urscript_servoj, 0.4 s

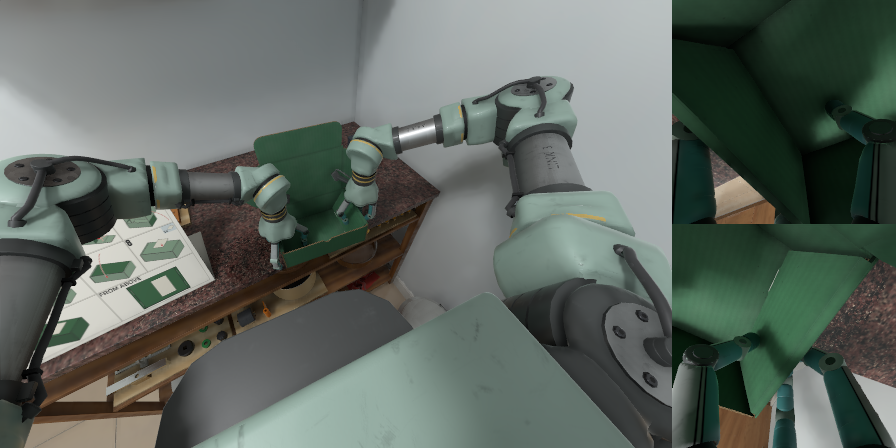R joints 99 49 -119 107 -113 79 -53, 469 -277 867, 0 1 -100, -4 -100 -1, 24, tips 0 -39 147, 8 7 147, -8 7 148. L joints 93 2 -116 86 -108 78 -29, 473 -38 838, 1 3 -100, 0 -100 -3, 99, tips 0 60 147, 49 -28 146, -49 -28 146. Torso joints 363. Base. Head -24 51. Camera 94 -33 1392, 57 -25 -78, -41 -91 0
servoj([1.7298, 0.8498, -2.0799, 1.8659, -1.9728, 1.3729, -0.9294]) # right
rq_move(212) # right
set_thumb([0.000, -0.039, 0.147]) # right
set_index([0.008, 0.007, 0.147]) # right
set_middle([-0.008, 0.007, 0.148]) # right
servoj([1.6228, 0.0325, -2.0239, 1.5069, -1.8825, 1.3637, -0.5108]) # left
rq_move(77) # left
set_thumb([0.000, 0.060, 0.147]) # left
set_index([0.049, -0.028, 0.146]) # left
set_middle([-0.049, -0.028, 0.146]) # left
set_torso([0.363])
set_base([0.000, 0.000, 0.0000])
set_head([-0.4218, 0.8981])

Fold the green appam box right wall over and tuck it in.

servoj([1.7046, 0.8906, -2.0441, 1.8436, -1.9102, 1.3211, -0.9990]) # right
rq_move(214) # right
set_thumb([0.000, -0.009, 0.135]) # right
set_index([-0.022, -0.013, 0.119]) # right
set_middle([0.024, -0.015, 0.117]) # right
servoj([1.6170, 0.0078, -2.0453, 1.4818, -1.8805, 1.3848, -0.5210]) # left
rq_move(83) # left
set_thumb([0.000, 0.054, 0.147]) # left
set_index([0.050, -0.028, 0.146]) # left
set_base([0.000, 0.000, 0.0001])
